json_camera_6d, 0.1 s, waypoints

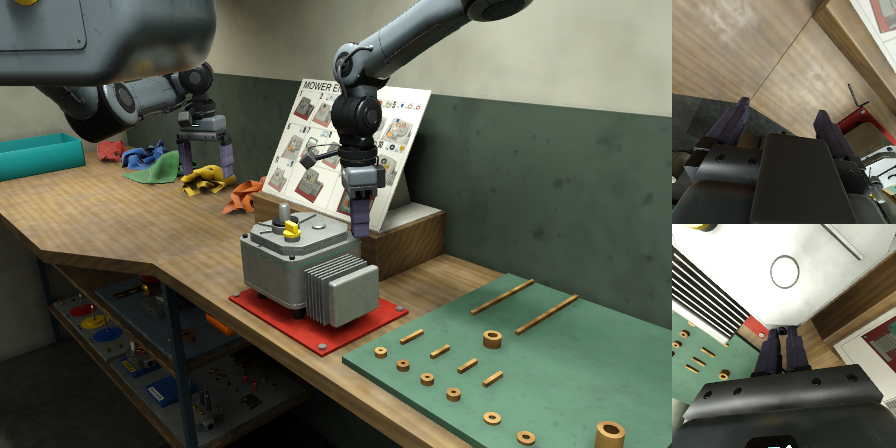R 44 8 1071, 4 94 34, -14 -33 93, 13. L -291 -121 1325, 4 94 34, 94 8 -34, 94. Base. Camera 521, -4 -94 -34
{"right": {"position": [0.044, 0.008, 1.071], "rotation": [-0.989, 0.088, -0.122, -0.144, -0.330, 0.933], "gripper": 0.013}, "left": {"position": [-0.291, -0.121, 1.325], "rotation": [0.345, -0.333, 0.878, 0.938, 0.084, -0.336], "gripper": 0.094}, "base": [0.000, 0.000, 0.000]}

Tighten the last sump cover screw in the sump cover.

{"right": {"position": [0.043, 0.007, 1.074], "rotation": [-0.876, 0.192, -0.443, -0.482, -0.275, 0.832], "gripper": 0.007}, "left": {"position": [-0.291, -0.121, 1.325], "rotation": [0.345, -0.333, 0.878, 0.938, 0.084, -0.337], "gripper": 0.094}, "base": [0.000, 0.000, 0.000]}
